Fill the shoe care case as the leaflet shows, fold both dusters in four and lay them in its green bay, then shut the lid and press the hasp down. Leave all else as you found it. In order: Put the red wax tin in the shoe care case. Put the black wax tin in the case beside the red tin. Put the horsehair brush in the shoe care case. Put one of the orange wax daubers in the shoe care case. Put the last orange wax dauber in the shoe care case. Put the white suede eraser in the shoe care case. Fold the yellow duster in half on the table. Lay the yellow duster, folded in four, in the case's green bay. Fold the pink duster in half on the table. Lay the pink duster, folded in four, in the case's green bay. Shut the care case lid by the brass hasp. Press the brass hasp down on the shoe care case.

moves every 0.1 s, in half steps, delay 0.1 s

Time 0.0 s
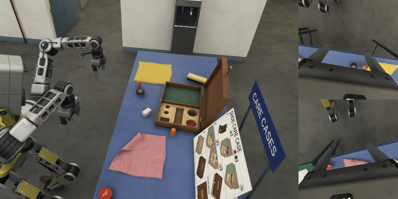C541 R413705435500600500517500599110e380663372 L429707540500600500517500599110e358666546

hold
R500494500 L500494500
R500480500e500482500 L500480500e500482500
R500464500e500464500 L500464500e500464500
R500454500e500456500 L500454500e500456500
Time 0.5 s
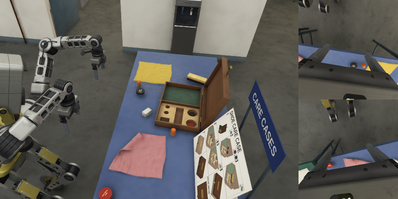C541 R413702435500600500517500599110e380662372 L429703540500600500517500599110e358664546

R500454500e499456502 L500454500e501456498
R500456500e499458502 L500458500e501458498
R500468500e501462498 L500468500e499462502
R500484500e502474496 L500484500e498476504
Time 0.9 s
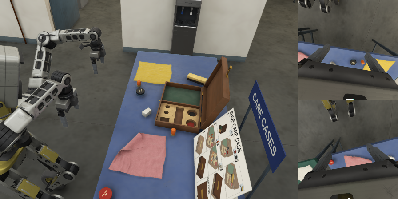C541 R413692435500600500517500599110e380652373 L429693540500600500517500599110e358654546

hold
hold
hold
hold
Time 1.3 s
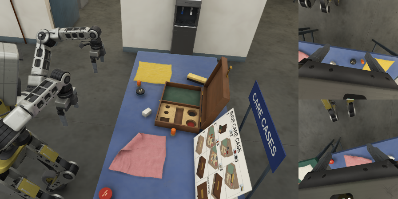C541 R413691435500600500517500599110e380649372 L429693540500600500517500599110e358651546

hold
R499500502
R497500505504502502500
R493500512510506503500
R489498517517510507500e496500486
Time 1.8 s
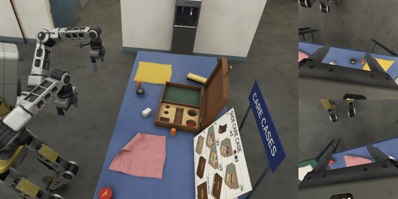C541 R413691435500600501517499598110e380649372 L429692540500600500517500599110e358651546

R485496524522514510500e494498485
R482492529526518512500e494500481
R478486536530522516500e495502477
R474478540537526520500e492502473
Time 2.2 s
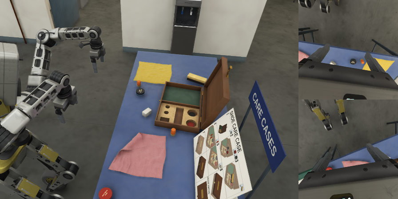C541 R410690440494598517528485595110e379649369 L429692540500600500517500599110e358651546

R473470545541532525500e489502469
R474458547545536531500e489504466
R476446548547540539500e490504465
R480434546550544546500e487506461
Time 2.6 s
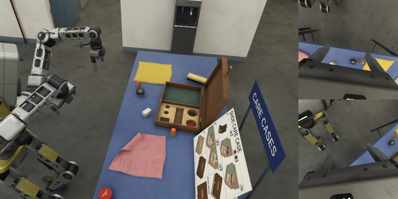C541 R404683450484586548554466577110e377650362 L429692540500600500517500599110e358651546

R487420541552550551500e485508457
R499408531552552560500e483510456
R513398518554552568500e481512455
R530394503556554576500e480514453
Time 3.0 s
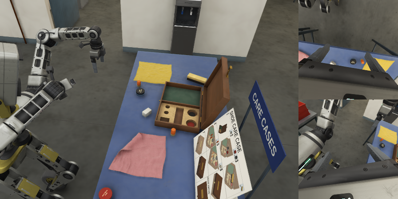C541 R401666459481553583589473537110e374651354 L429692540500600500517500599110e358651546

R547394485557556583500e478516452
R564400466558556591500e476518453
R578414445558554598500e475520454
R591436424558552602500e473522453
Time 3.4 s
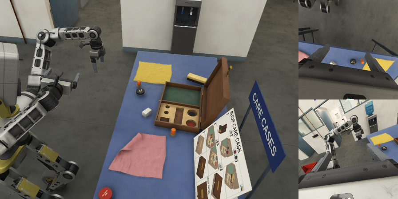C541 R411643456503506600596528495110e369654343 L429692540500600500517500599110e358651546

R595464409561550606500e472524455
R596494395561548609500
R591528388561546610500
R580556382556546606500
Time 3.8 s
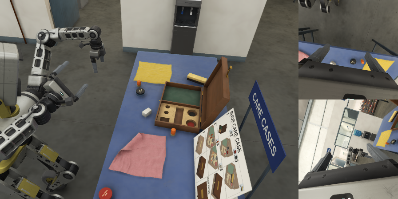C541 R432635437548482586541591496110e362659333 L429692540500600500517500599110e358651546

R565572381550548596500e471526466
R550574384542550582500e479530468
R537582386533548573500e480528473
R518588391529546568500e478524477
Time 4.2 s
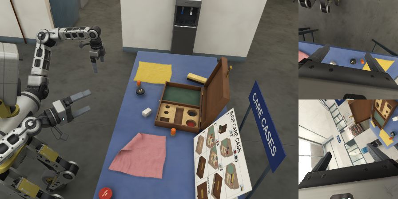C541 R446649411582502558475591533110e356665325 L429692540500600500517500599110e358651546

R500594400525542566500e479524480
R481594410524540565500e481524481
R466592420520536563500
R455588432518534560500
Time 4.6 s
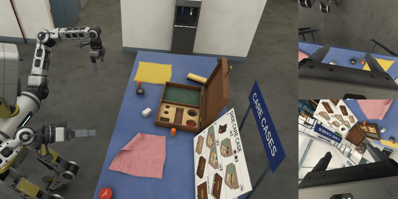C541 R447669388587537534450561562110e351671320 L429692540500600500517500599110e358651546

R446582441515530556500
R441572450512526552500
R437564457510524549500e488520489
R438556464507520545500
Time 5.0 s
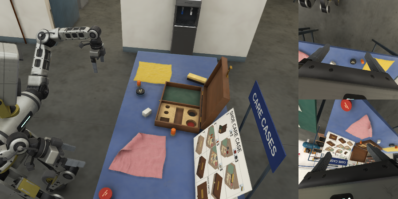C541 R433689374568571521448525581110e346677316 L429692540500600500517500599110e358651546

R439546469506518540500
R444536474504514534500
R450530479503512529500
R458524484503510524500
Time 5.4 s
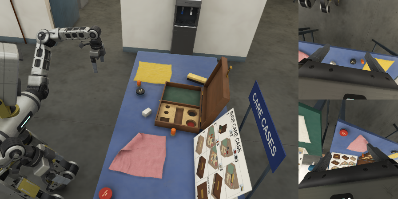C541 R421698368549585518453509588110e344679315 L429692540500600500517500599110e358651546

R467516489501506519500
R475512491501504514500
R485508494501504510500
R493502496500502504500
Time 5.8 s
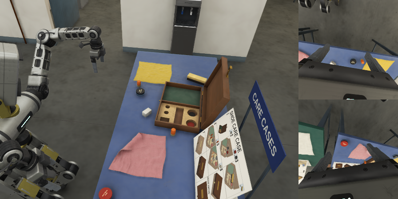C541 R414702365537591517458501591110e342681314 L429692540500600500517500599110e358651546

R498500499
hold
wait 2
L499500502
L498502504498498499500
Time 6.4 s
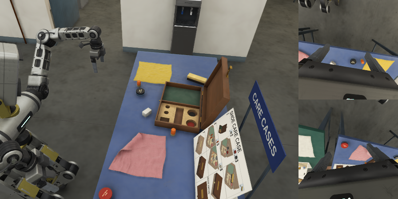C541 R413702365535592516458500591110e342681314 L429692540500600500517500599110e358651546

L496502507496496498500
L493504512495496497500
L490506515493494496500
L489510517491492495500
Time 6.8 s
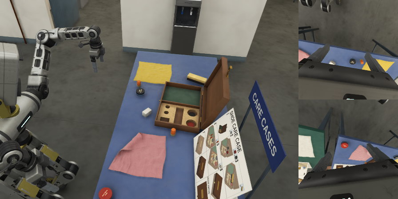C541 R413702365535592516458500591110e342681314 L428693541502600498515502599110e356653548

L488512518489492494500
L489516517487492495500
L487518516485492494500
L488522514483492493500
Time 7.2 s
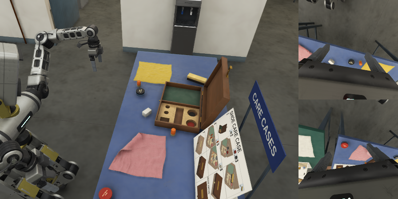C541 R413702365535592516458500591110e342681314 L425696545506599489509510599110e352658553

L490526510483492493500
L493530505481494494500e480548528
L497530501479496493500e485556531
L501532494479496493500e491558529
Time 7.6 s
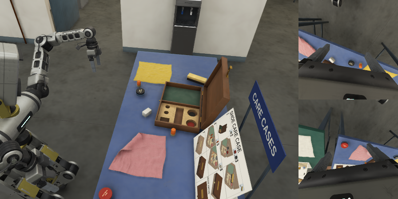C541 R413703365535592516458500591110e342681314 L423701547512596476504523597110e346667559

L506534485479498493500e496558525
L511534476478500495500e504560523
L514530466478504495500e512560520
L519526458479506493500e515560518
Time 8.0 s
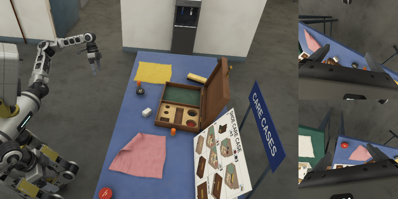C541 R413703365535592516458500591110e342681314 L424708544518590461504539592110e346681564

L523522449481508494500e526560514
L524516440482512495500e535556510
L525508434483514493500e540548506
L526502428486516492500e544542503
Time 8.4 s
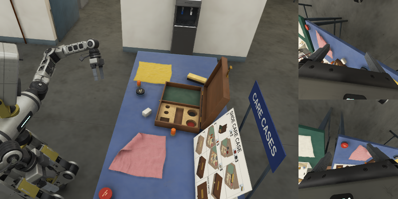C541 R413703365535592516458500591110e342681314 L429714531518581444514554583110e353696568

L524496422489518492500e550532500
L521490420493520492500e553522495
L515486422498520492500
L511484426503520490500
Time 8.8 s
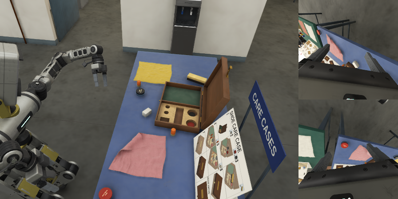C541 R413702365536592516458500591110e342681314 L434713516515576437527558577110e362701567

Re500502500 L505484432507520488500e545498488
L502486437509520487500e540488485
L500486441515520485500e538480484
L497488451517518486500e534476484
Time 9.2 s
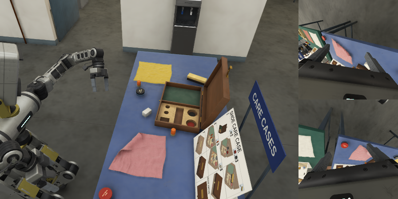C541 R413702365535592516458500591110e342681314 L435709501512578439543552574110e373701565

L496488461519516485500e528472486
L496488466520514484500e526474487
L496490470519512485500e521470486
L496490477519510485500e516470488
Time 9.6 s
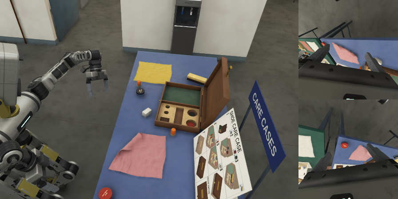C541 R413702365535592516458500591110e342681314 L435707491514585449557535574110e380695561

L496490482519510485500e511466488
L496490486518508487500e508468489
L497490489516506488500e508474489
L498492492515506490500e505476491
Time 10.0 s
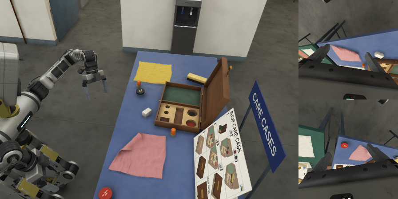C541 R413703365535592516458500591110e342681314 L434705487520590461565517574110e383688559

L498492495514506492500e502476492
L500492496512504491500e501480494
L499494497508502493500e501484494
L498498499507500495500
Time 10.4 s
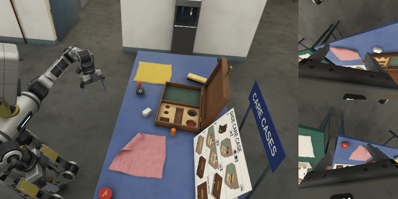C541 R413702365535592516458500591110e342681314 L434703486526592470569503572110e384682557

L498498499
hold
hold
hold
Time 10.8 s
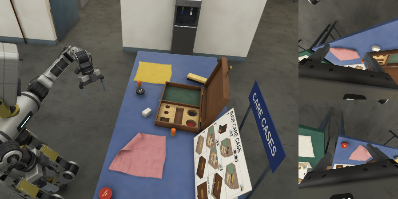C541 R413702365535592516458500591110e342681314 L433702485528592473569500572110e384682556

E488504
E462513
E429524
E401533
E388538
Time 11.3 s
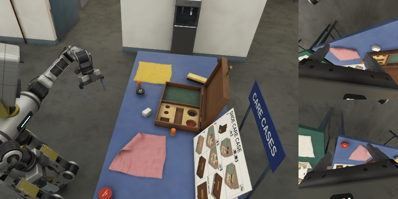C541 R413702365535592516458500591110e342681314 L433702485528592473569501572110e384682556

E394536
E418528
E451517
hold
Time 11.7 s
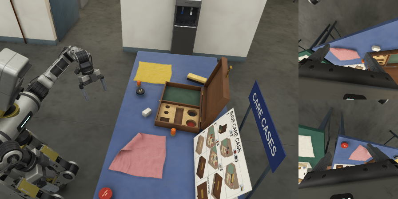C541 R413702365535592516458500591110e342681314 L433702485528592473569501572110e384682556

hold
hold
hold
hold
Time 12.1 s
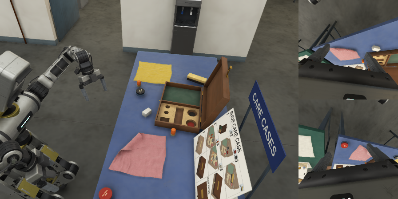C541 R413702365535592516458500591110e342681314 L433702485528592473569501572110e384682556

hold
R513510502500504500481
R529524505500512498500
R554546507499522496500 L502500500
R575564510501532496500
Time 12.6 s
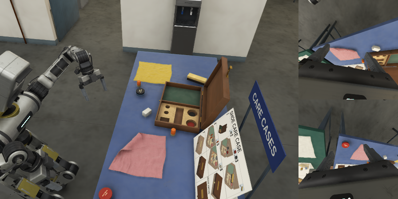C541 R417706365537592514464501593091e344681315 L433702485528592473569501572110e384682556

R587574511501536496500
R591576511501538494500
R591578513501538494500e570492531
R589576513501538494500
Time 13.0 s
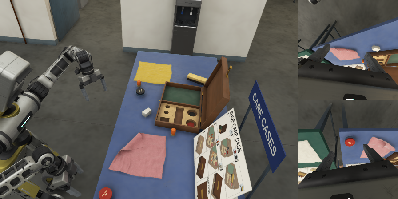C541 R436722368543590503491501600091e356680318 L433702485528592473569501572110e384682556

R583564512501530494500
R573552510501520494500
R558534508499512496500
R542520507
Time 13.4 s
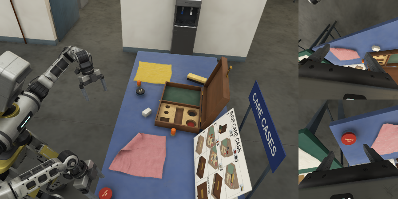C541 R453736370545589495511500599091e372680326 L433702485528592473569501572110e384682556

R521508505
hold
R500498498
hold
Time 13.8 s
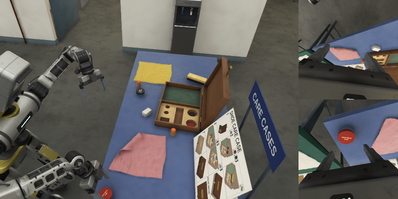C541 R457737371546589494512500599091e376681329 L433702485528592473569501572110e384682556

hold
R500500500
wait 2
R500516500
R500532500e504508499
R500546500e506512499
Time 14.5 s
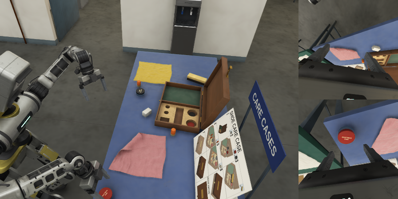C541 R458739371546589494512500599091e376682329 L433702485528592473569501572110e384682556

R498552502502498500500e506520497
R498548500e506518499
R500534498
R500516500
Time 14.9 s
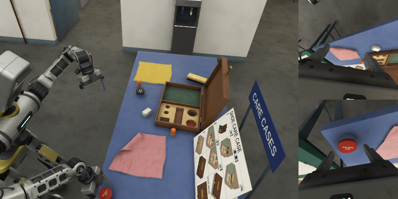C541 R457749371546589495511500599091e377685329 L433703485528592473569501572110e384682556

hold
hold
R500500500500500502460
R500500500500500502460
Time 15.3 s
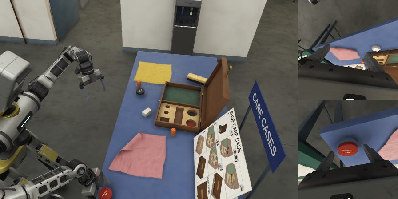C541 R457751371546589495511500599091e378686329 L433702485528592473569501572110e384682556

R500500500500500500460
R500500500500500500460
R500500500500500500490
R500500500500500500490
R500500500500500500490
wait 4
R500486500
